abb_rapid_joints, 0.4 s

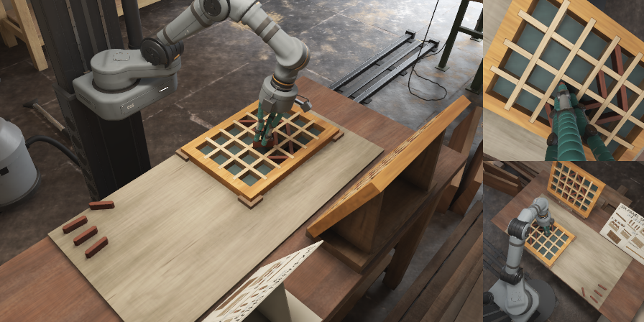R joints -50 33 40 84 -30 80 102, 518 193 78, -17 -17 -97, -96 27 12, 15. Torso joints 653. Base. Camera 1186 -592 963, -50 52 -69, 72 70 1
MoveAbsJ [-50.0,33.3,40.2,84.1,-29.9,80.4,102.3], vmax, fine, tool0;
g_MoveTo 14.8;
Set_torso [652.6];
Set_base [0.0,0.0,0.0];

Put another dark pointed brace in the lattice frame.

MoveAbsJ [-50.5,33.9,40.5,85.1,-29.4,78.7,102.9], vmax, fine, tool0;
g_MoveTo 9.1;
Set_base [0.0,0.3,0.0];
